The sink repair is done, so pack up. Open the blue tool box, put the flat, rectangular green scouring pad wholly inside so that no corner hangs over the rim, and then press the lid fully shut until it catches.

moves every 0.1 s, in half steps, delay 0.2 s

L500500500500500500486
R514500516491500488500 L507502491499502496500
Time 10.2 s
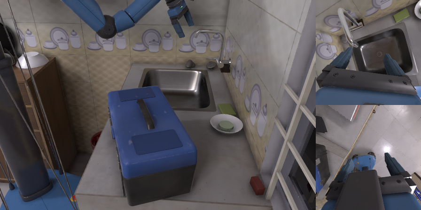C531 R406578311500600500425500434094e356543368 L530576554545589508452532418094e440562519

R536502540480500469500 L521506475495504491500
R549502559474500458500 L528510465491506488500
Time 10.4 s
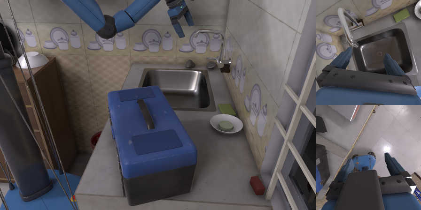C531 R406578311500600500425500434094e356543368 L530576554545589508452532418094e440562519

R559500576479500452500 L532512459490506484500
R564500590485500452500 L535512455488506483500
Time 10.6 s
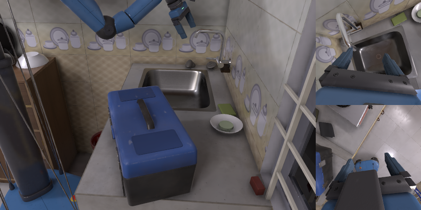C531 R411579316515598490425505434094e354550373 L533577550549587505451532419081e440562518

R566500593494500455500 L539512454486506486500
R566502593502500459500 L538514452486506486500
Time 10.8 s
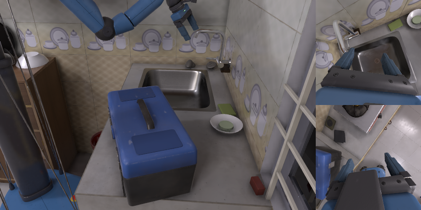C531 R416578322528595484426511434094e350559382 L535578547553585502451532419080e439563517

R566504593507500461500 L538514452484504486500
R564504594512498464500 L536514453485504488500
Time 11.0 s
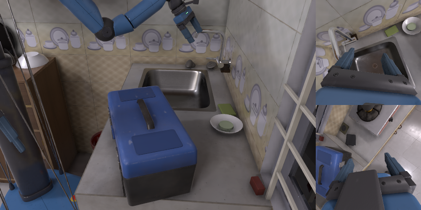C531 R424578333544588481429521433094e346566390 L539579542557582496451530418080e439564516

R562504597516498467500 L536510453485504488500
R562506597521498469500 L534512454483502489500
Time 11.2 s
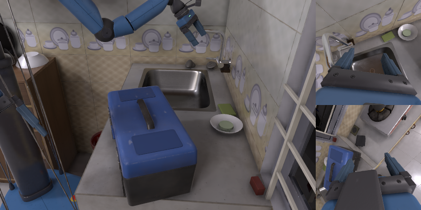C531 R431579343556581483433533434094e343570396 L544581537561579491451528417080e439564515

R561506597524498472500 L534512454481502490500
R561506597527498473500 L534512454482502492500
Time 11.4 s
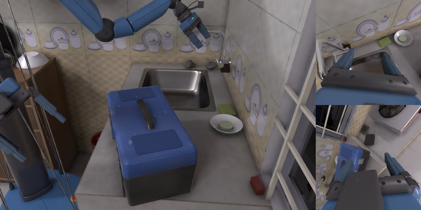C531 R440579356568572490439548437094e340572401 L549583530565575484451524416080e439564514

R561506597529500475500 L534512454482500492500
R559508598530500478500 L534512454482498492500
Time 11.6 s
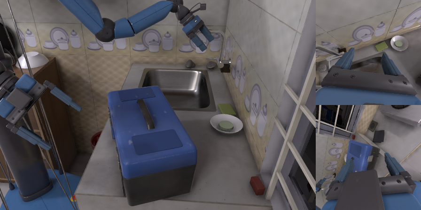C531 R446580367575566497445560441094e339574405 L553584525567571478451520415080e440564513

R559510598534500481500 L534512454481498494500
R558510596536500483500 L535512455481498494500
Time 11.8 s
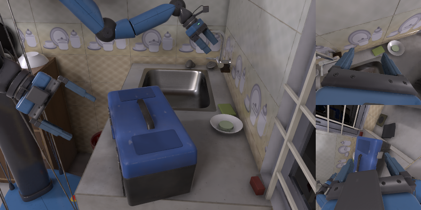C531 R453581378581558503451571449094e338575408 L556586520569567474452516413080e441563512

R556510597538500486500 L535512455479498495500
R556510597538500488500 L534512454480498497500
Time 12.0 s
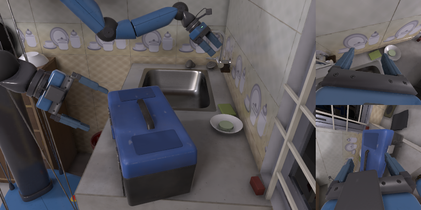C531 R460582389585552511456580459094e339575411 L560587515571564470453510412080e442562511

R558512596539500490500 L535512455480496499500
R552512585536502493500 L530512459483496500500
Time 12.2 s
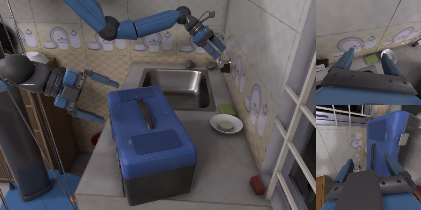C531 R466583399587546517460587471094e340575413 L564589510572560465454504411080e444561510

R529506551520502497500 L517506477489498500500
R508502516 L504500492
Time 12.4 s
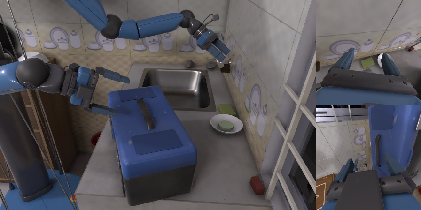C531 R472584410589540523463592484094e343574415 L568590505573557462455497410080e447559509

hold
hold
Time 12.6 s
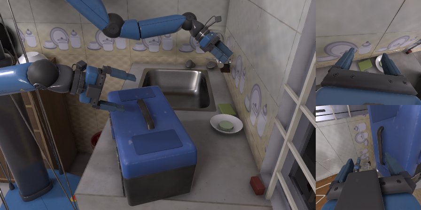C531 R475585414589538525464593490094e344573416 L570591503573556461456495410080e449558508

hold
hold
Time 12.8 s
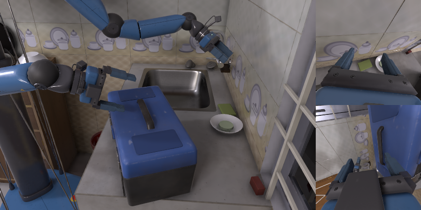C531 R474585414589538525464593490094e344573416 L570590503573556461456495410080e449558508

hold
R502498499 L500506500
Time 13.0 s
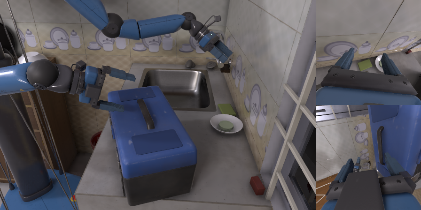C531 R474585414589538525464593490094e344573416 L569590503573556461456495410080e449558508

R500498500502500499500e502510499 L500510500e499512498
Re504518499 L498514501e500520500
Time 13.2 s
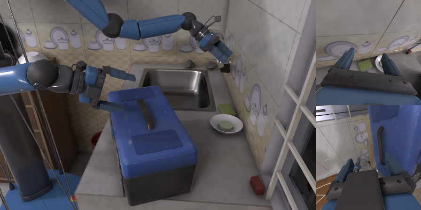C531 R475585414589538525464593489094e344573416 L570591503573556461456495410080e448558508

Re504522499 L500518500e500524500
R500496500e506522498 L500524500e500526500
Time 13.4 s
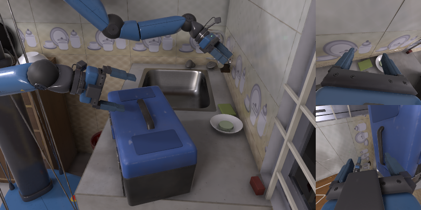C531 R475585414589537525464593490094e345574416 L570592503573556461456495410080e449559508

Re506526498 L500530500e499532498
R500498500e508530497 L500532500e497536499
